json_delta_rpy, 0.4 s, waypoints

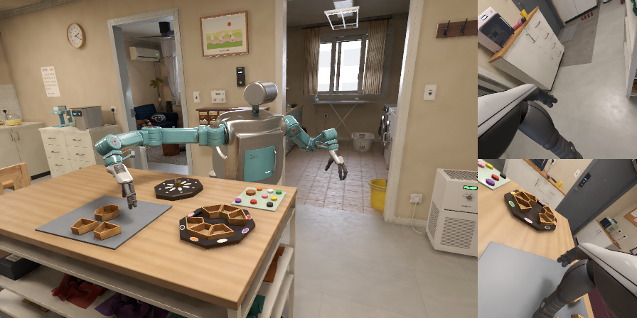R 330 -698 932, 0 0 -100, 99 17 0, 96, tips 15 -11 123, 21 104 125, 4 104 125. L 332 387 815, -19 0 -98, -98 0 19, 96, tips 15 12 123, 21 -106 124, 4 -106 125. Base. Camera 1329 -746 1337, -85 45 -28, 47 88 -4

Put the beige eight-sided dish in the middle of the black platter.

{"right": {"position": {"x": -51.6, "y": -67.3, "z": -9.3}, "rotation": {"roll": -0.1, "pitch": -0.3, "yaw": -12.9}, "thumb": {"thumb_x": 0.0, "thumb_y": -0.3, "thumb_z": 0.2}, "index": {"index_x": -0.1, "index_y": 0.2, "index_z": 0.0}, "middle": {"middle_x": 0.1, "middle_y": 0.2, "middle_z": 0.0}}, "base": {"forward": -0.1, "left": -0.1, "turn_left": 0.0}}
